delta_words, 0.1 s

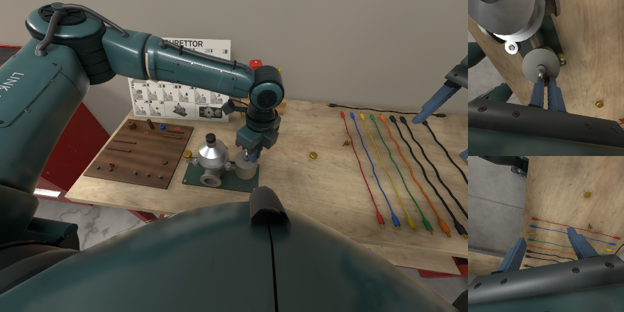R 364 214 213, 0 100 -1, -32 1 95, 75. L 58 390 296, -1 100 1, 69 0 72, 8. Base. Head 8 53. Camera 1316, 0 80 60, 100 0 0

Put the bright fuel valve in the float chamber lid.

R right 0 L right 0 open 8 B500500500
